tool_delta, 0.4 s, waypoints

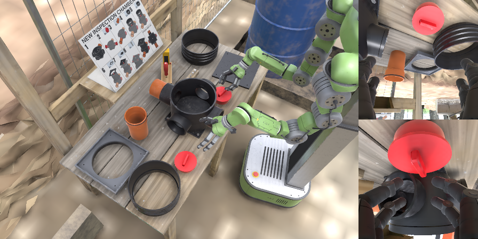R 287 1356 1154, -62 68 -38, 53 0 -85, 43, tips 18 -30 146, 18 29 146, -18 29 146, -18 -29 146. L 119 1186 701, -61 79 6, -11 0 -99, 126, tips 18 74 147, 18 -74 147, -18 -74 147, -18 74 147. Base. Camera 1474, 0 83 55, 100 0 0

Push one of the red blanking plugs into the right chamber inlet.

R504501508500500500503t500499500i500503500m500503500r500497500 L500500500r500500500
